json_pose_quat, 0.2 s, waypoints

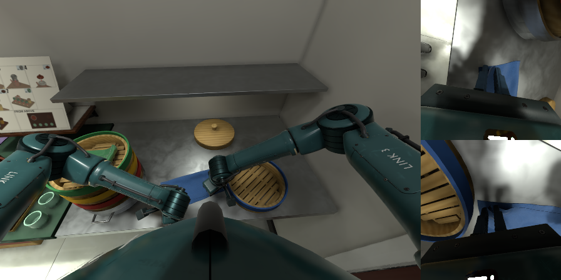R 409 -32 24, 21 -2 -98, -58 80 -14, 13. L 347 164 25, 37 36 -86, 91 8 42, 15. Base. Head 0 46. Camera 110 0 608, 70 0 -72, 0 -100 0
{"right": {"position": [0.409, -0.032, 0.024], "rotation": [0.099, -0.313, 0.944, -0.041], "gripper": 0.013}, "left": {"position": [0.347, 0.164, 0.025], "rotation": [0.022, 0.626, 0.733, 0.266], "gripper": 0.015}, "base": [0.000, 0.000, 0.000], "head": [-0.001, 0.800]}

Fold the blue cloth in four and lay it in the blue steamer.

{"right": {"position": [0.409, -0.032, 0.025], "rotation": [0.099, -0.314, 0.943, -0.042], "gripper": 0.020}, "left": {"position": [0.346, 0.164, 0.026], "gripper": 0.022}, "head": [0.002, 0.798]}
